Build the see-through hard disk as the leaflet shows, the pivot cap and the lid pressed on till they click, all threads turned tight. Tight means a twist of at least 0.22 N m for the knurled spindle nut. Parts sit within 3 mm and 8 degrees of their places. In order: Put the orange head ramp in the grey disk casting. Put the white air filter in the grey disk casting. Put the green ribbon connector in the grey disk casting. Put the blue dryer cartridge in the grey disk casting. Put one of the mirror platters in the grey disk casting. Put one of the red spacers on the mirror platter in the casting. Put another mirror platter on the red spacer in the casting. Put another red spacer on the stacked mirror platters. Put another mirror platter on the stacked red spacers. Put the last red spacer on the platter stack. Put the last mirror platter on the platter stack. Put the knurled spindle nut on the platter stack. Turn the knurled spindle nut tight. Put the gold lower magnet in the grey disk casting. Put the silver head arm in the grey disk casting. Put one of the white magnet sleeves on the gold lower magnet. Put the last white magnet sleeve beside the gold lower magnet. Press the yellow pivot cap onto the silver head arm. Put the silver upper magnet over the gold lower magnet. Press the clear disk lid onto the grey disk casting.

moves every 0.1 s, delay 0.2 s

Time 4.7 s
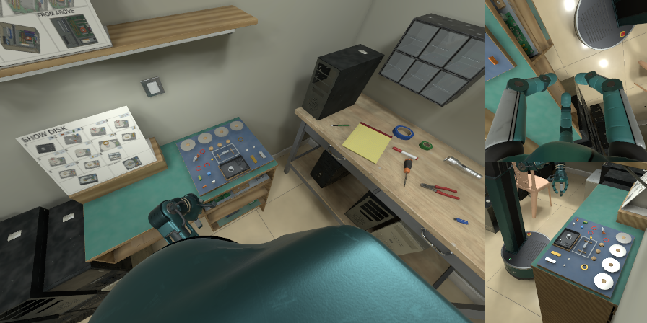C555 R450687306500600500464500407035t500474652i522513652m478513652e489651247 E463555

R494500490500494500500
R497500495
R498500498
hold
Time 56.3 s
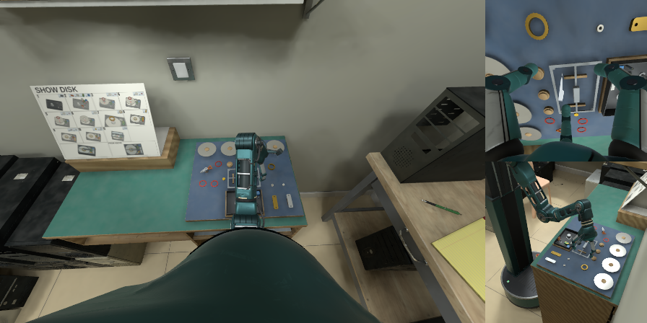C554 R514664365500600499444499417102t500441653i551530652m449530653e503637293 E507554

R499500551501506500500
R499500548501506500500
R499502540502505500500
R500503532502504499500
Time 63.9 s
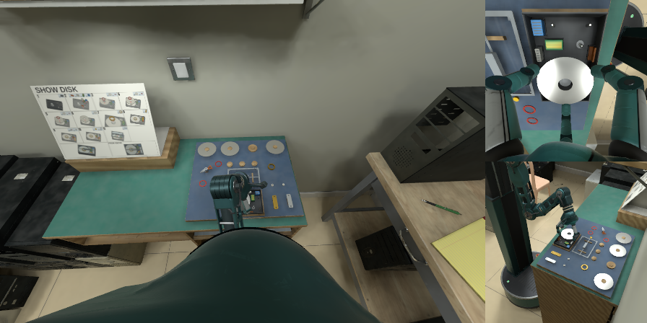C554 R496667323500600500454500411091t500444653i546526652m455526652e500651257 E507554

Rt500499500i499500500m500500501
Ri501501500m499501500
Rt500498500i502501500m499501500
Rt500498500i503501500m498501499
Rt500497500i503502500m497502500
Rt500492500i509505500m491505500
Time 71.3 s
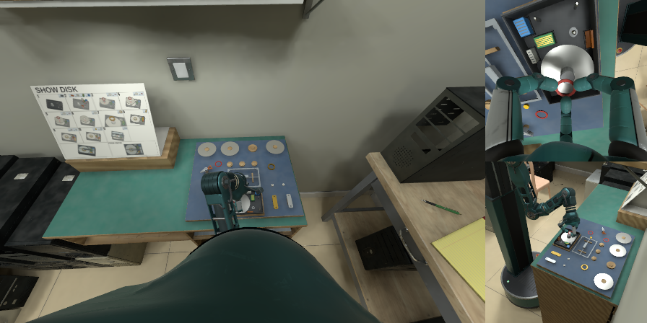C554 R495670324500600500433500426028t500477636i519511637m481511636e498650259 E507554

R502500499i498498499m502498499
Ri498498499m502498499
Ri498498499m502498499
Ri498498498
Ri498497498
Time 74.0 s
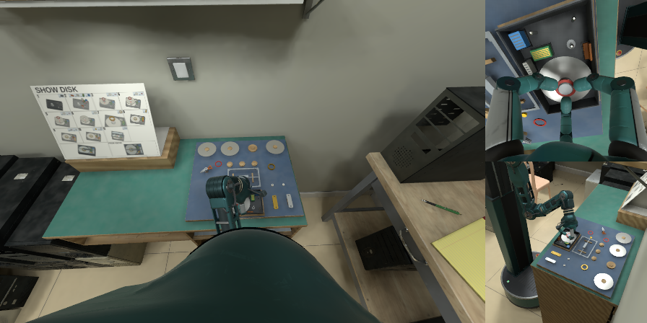C554 R497673323500600500433500426028t500477636i519511636m481511636e500651257 E507554

Ri503502500m497502500
Rm498501500
hold
R500499500
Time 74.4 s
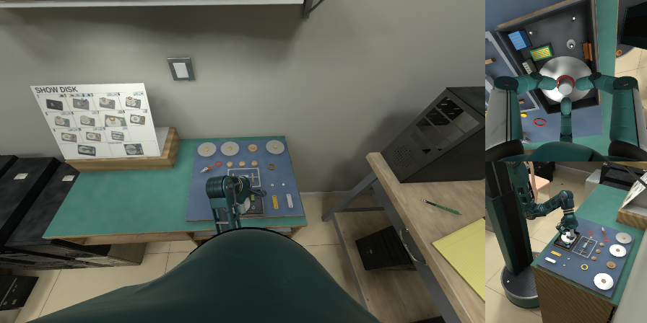C554 R497673323500600500433500426035t500474636i522513636m478513636e500651257 E507554

R500498500
R500496500
R500494500
R500494500
R500495500
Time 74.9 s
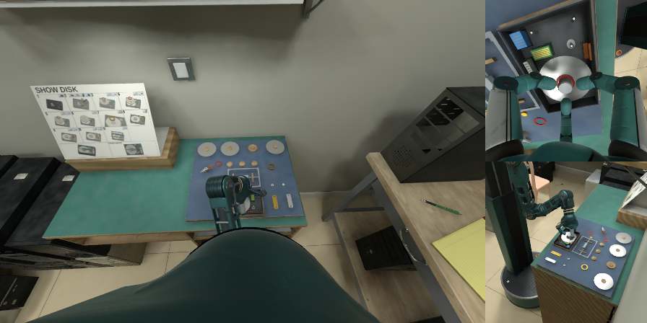C554 R497672323500600500433500426035t500474636i523513636m478513636e499651257 E507554

R500497500
hold
hold
R499497504t500498500i502501500m498501500
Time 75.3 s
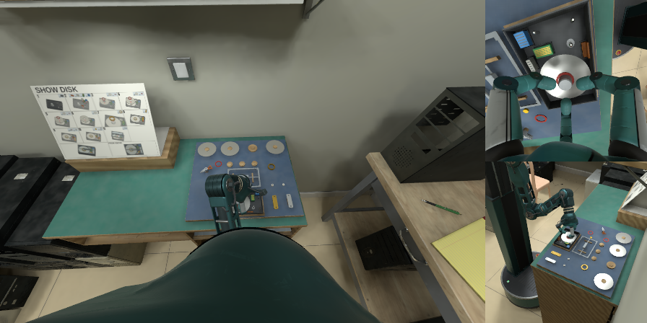C554 R497670323500600500433500426035t500474636i523513636m478513636e499651258 E507554

R498494511t500493502i507504503m493504503
R496490525t500489507i512507510m488507510
R494486538t500484516i515509516m485509516
R492487548t500482513i515509512m485509512
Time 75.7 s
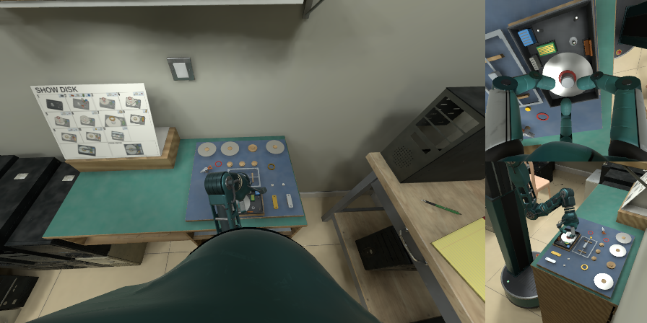C554 R496668326500600500433500426044t500470638i526515638m474515638e498649264 E507554

R491492553t500481508i515509507m485509507
R491496555t500486502i513507502m487507502
R491498555
R491499554t500495500
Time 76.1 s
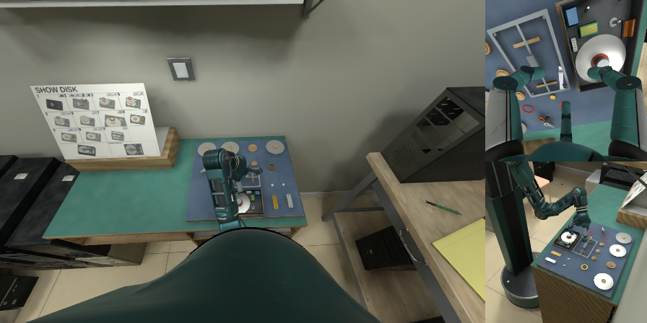C554 R493664347500600499433500426088t500448653i545526653m455526653e493642283 E507554

R491500554t500497500
R491500554
R492500553
R492500549
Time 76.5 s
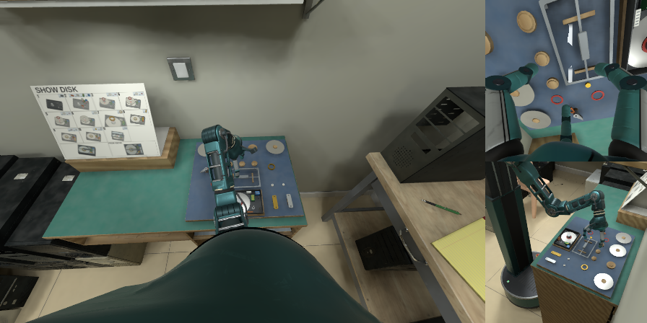C554 R489664370500600499433499426102t500441653i552530653m449530653e490631301 E507554

R493500544
R494500535
R495500527
R496501519
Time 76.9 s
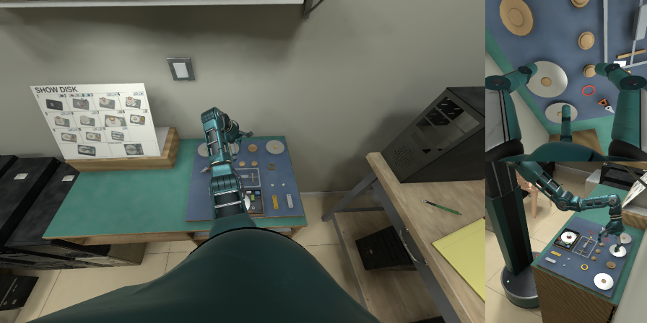C554 R486664390500600499433499426103t500440653i552530653m448530653e487614315 E507554

R498500512
R499500505
R500500502
R500503500
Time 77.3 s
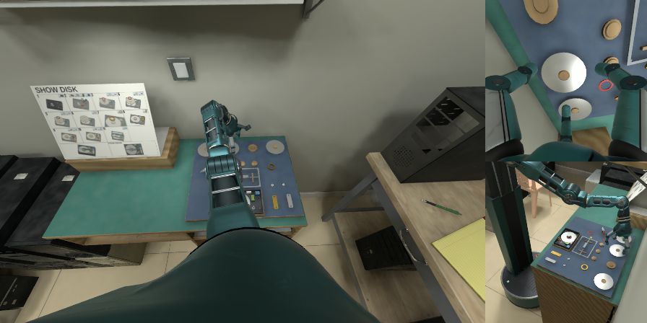C554 R484664397500600500433500426103t500440653i552530653m448530653e487607320 E507554

R500505500
R500506500
R500505500
R500503500
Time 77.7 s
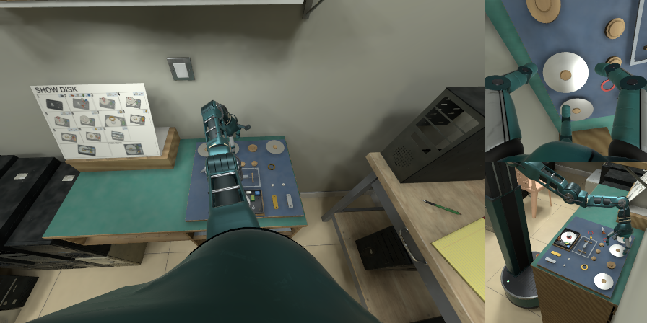C554 R484665397500600500433500426103t500440653i552530653m448530653e486607320 E507554

hold
hold
R500500500
hold
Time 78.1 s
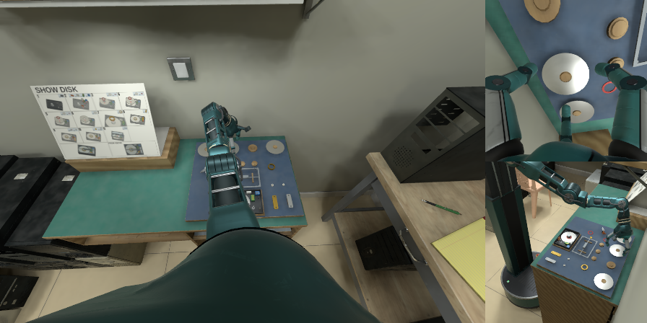C554 R484666397500600500433500426103t500440653i552530653m448530653e486607320 E507554

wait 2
R500502500
R500505500
R500510500
R499514500
R499515500
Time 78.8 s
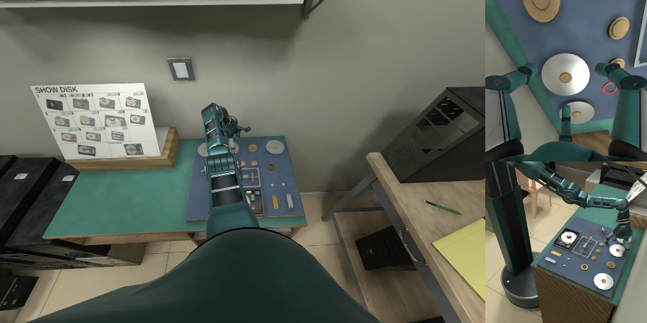C554 R484668397500600500433500426103t500440653i552530653m448530653e486606320 E507554

R500513500
R500508500
R500503501
R500502501
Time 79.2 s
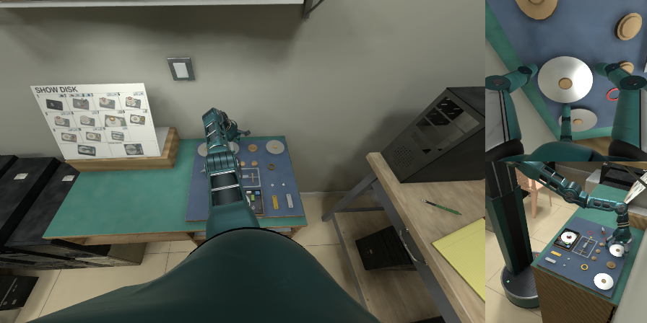C554 R484674397500600500433500426103t500440653i552530653m448530653e486605320 E507554

hold
hold
Rt500504500i498499500m502499500
Rt500506500i493496500m504498500
Ri491495500
